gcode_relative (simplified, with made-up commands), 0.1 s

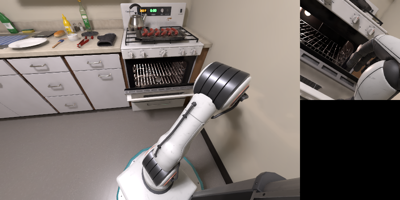R 262 -630 705, 46 -28 -84, 70 -46 54, 84, tips 21 14 177, 30 119 178, 6 119 178, -18 120 173, -39 125 155. Base. Head -40 46. Camera 1 103 1253, 53 -45 -72, -64 -77 0

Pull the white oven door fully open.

G91 G1 X10.2 Y-6.7 Z-4.5 A2.3 B3.0 C0.0 S101.1
